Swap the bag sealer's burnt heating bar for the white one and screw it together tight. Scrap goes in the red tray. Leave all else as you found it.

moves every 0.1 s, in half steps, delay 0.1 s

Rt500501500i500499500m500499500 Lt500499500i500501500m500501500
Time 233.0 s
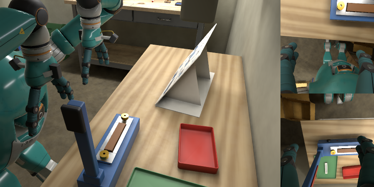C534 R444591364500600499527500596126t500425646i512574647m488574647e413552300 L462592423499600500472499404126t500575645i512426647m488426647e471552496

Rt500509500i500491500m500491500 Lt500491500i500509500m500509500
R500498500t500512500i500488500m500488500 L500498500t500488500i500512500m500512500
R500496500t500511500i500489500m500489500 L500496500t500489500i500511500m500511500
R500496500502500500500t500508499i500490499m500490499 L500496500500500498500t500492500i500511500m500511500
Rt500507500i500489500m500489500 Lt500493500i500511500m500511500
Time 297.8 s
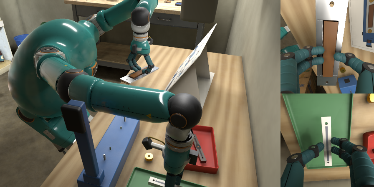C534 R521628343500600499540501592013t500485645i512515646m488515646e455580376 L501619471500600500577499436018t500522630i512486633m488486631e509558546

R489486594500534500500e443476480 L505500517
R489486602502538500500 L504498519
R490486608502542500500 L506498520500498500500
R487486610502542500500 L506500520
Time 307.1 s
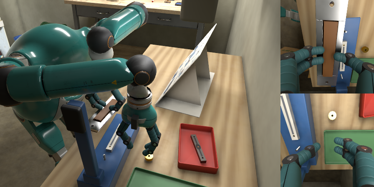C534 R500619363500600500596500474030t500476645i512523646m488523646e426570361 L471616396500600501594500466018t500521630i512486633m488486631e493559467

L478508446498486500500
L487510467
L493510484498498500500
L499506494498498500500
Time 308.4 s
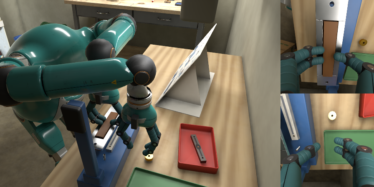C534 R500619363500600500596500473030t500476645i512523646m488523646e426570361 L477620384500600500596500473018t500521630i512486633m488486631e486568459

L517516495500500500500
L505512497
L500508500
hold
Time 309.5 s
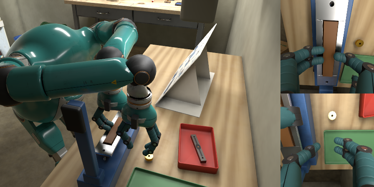C534 R500619363500600500596500473030t500476645i512523646m488523646e426570361 L481624384500600500596500472018t500521630i512486633m488486631e486570458

L500510500
L500506500
L500502500
hold
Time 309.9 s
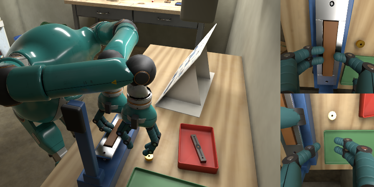C534 R500619363500600500596500474030t500476645i512523646m488523646e426570361 L481626384500600500596500472018t500521630i512486633m488486631e487571458

hold
L500502500
L500506500
L500514500
L500518500
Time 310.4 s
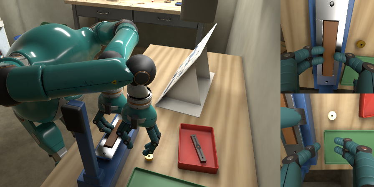C534 R500619363500600500596500474030t500476645i512523646m488523646e426570361 L481627384500600500596500472018t500521630i512486633m488486631e487571458

L500514500
L500510500t500491495i500505498m500508495
Lt500497498i500502499m500503498
L500502500t500501500i500499500m500499500
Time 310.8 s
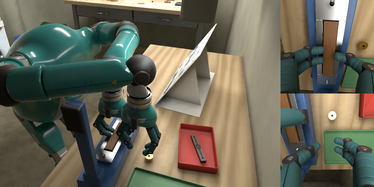C534 R500619363500600500596500473030t500476645i512523646m488523646e426570361 L481630384500600500596500472018t500521630i512486633m488486631e488572458

Lt500502500i500497500m500497500
Lt500504500i500496500m500496500
Lt500505500i500493500m500493500
Li500491499m500492500
Lt500501500
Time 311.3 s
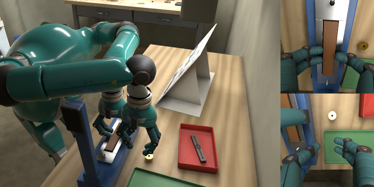C534 R500619363500600500596500474030t500476645i512523646m488523646e426570361 L481630384500600500596500472027t500525630i512481632m488481631e488572458

Li500496499
Lt500498500i500499499
L500498500t500499499
L500492500
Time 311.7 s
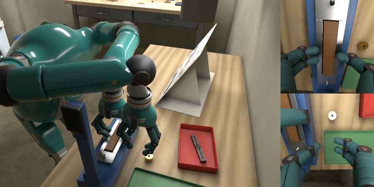C534 R500619363500600500596500473030t500476645i512523646m488523646e426570361 L481630384500600500596500472032t500525630i512476631m488476631e488572458

L500482500
L498466500
L500454500
L500448500
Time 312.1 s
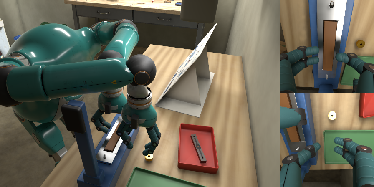C534 R500619363500600500596500473030t500476645i512523646m488523646e426570361 L481623383500600500596500472032t500525629i512476631m488476631e486570458

L500450502
L498470502
L500490500
hold
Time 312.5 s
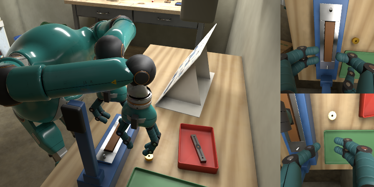C534 R500619363500600500596500473030t500476645i512523646m488523646e426570361 L480617384500600500596500472032t500525629i512476631m488476631e484567458

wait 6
Lt500501503i500498502m500498502
Lt500511510i500488510m500488510
Lt500529517i500469516m500470516
Lt500539514i500461514m500462514
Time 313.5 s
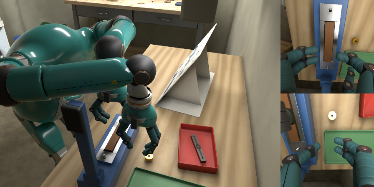C534 R500619363500600500596500474030t500476645i512523646m488523646e426570361 L481617384500600500596500472044t500531636i512470637m488469637e484568458

Lt500536507i500466507m500466507
Lt500524500i500481501m500481501
Lt500512498i500488498m500488498
Li500494499
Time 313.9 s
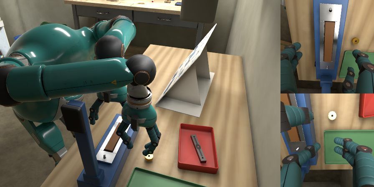C534 R500619363500600500596500474030t500476645i512523646m488523646e426570361 L481617384500600500596500472124t500572647i512431648m488431648e484568458

Li500496499
R502500500500496500500t500497500i500503500m500503500 L503500505t500492500i500509500m500508500
R502500500500488500500 L503500515500498500500t500488500i500512500m500512500
R504500503500474500500 L506500530500496500500t500488500i500511500m500512500
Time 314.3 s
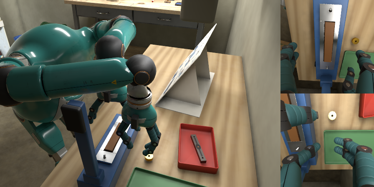C534 R500619363500600500597500476032t500475645i512524646m488524647e426570361 L481617384500600500596500472122t500570646i512432647m488431647e486566459

R505500507500460500500 L509498547500492500500t500491499i500510499m500510499
R506500509500450500500 L511498557500490500500t500494500i500511500m500511500e554464554
R508500510500442500500 L511498564500492500500t500495500i500511500m500511500
R506500509500440500500 L511496566500492500500t500494500i500512500m500512500
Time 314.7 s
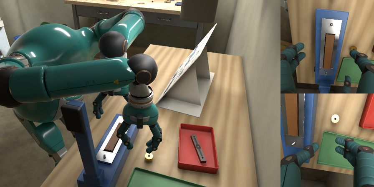C534 R501619364500600500600500502036t500473645i512526646m488526647e427571361 L483617393500600500597500477098t500559646i512444647m488444647e495561467

R507502508500442500500e505502503 L513498566500490500500t500493500i500511500m500512500
R507500508500442500500e507496506 L512498562502490500500t500492500i500511500m500512500
R506498509500442500500 L511500555502490502500t500492500i500512500m500512500
R506500509500444500500 L509500543500490502500t500492500i500512500m500512500
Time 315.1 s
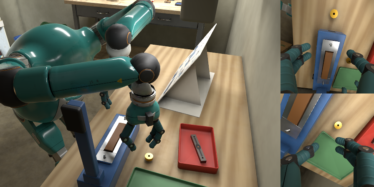C534 R503619366500600500586500551036t500473645i512526646m488526647e429572362 L485616409500600500599500485075t500551646i512458647m488459647e506555483

R505502507500446500500 L510502531500490500500t500491500i500512500m500512500
R505500507500446500500 L510504520502490500500t500491500i500506500m500505500
R505500507500448500500 L509504514502490500500t500490500i500506500m500505500
R505500507500448500500 L507504514500490500500t500488500i500505500m500504500
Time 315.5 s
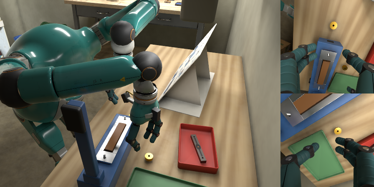C534 R504619368500600500558500581036t500473645i512526646m488526647e431573362 L487617415500600500600500493053t500540646i512470647m488470647e509554488

R503500507500448500500 L507504514500492500500t500488500
R502500509500448500500e504498503 L509504514500492500500t500496499i500505499m500505499
R504500509500450500500e503494505 L509504514500490500500t500497500i500501500m500501500
R506500509500452500500 L507504514500490500500t500498500
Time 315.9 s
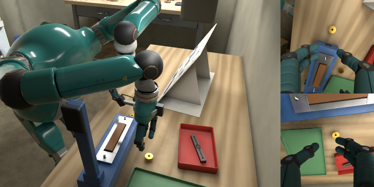C534 R504619369500600500527500596036t500473645i512526646m488526647e431574363 L489617418500600500600500498038t500529646i512474647m488474647e510554490

R508500512500456500500 L507504516500490500500
R508500512500460500500 L509504516500490500500i500499500
R508500512500462500500 L509504516500490500500
R508500512500462500500 L507504518500490500500
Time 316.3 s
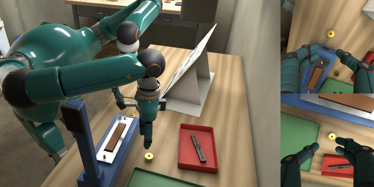C534 R506619372500600500493500600036t500473645i512526646m488526647e433574364 L491618422500600500600500506036t500528646i512475647m488475647e512553494

R507500514500462500500 L507504516500490500500
R508506512500466500500 L507510516500490500500
R506516509502470500500 L507518514500490500500
R505530507502478500500 L506534509
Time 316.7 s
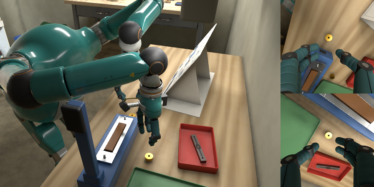C534 R508620375500600500463500593036t500473645i512526646m488526647e436576365 L492620426500600500599500515036t500527646i512474647m488475647e514553498

R503548505500486500500e497516493 L503550505500496500500e507512497
R502552502 L502554502
R500542500 L500540500
R500524500 L500524500
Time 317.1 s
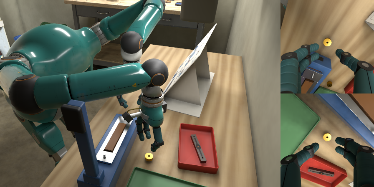C534 R508629376499600500455500589036t500473645i512526646m488526647e436580363 L493630427500600500598500518036t500527646i512474647m488475647e516556497

hold
L500502500
R500500500
hold
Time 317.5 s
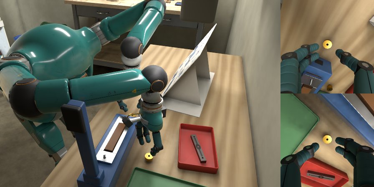C534 R508631376500600500455500589036t500473645i512526646m488526647e435580363 L493632427500600500598500518036t500527646i512474647m488475647e516557497

hold
R502514500 L500514500
R502530500 L502530502
R502544500 L502544502
R502548498t500504500i500497500m500496500 L502548502t500495500i500505500m500504500
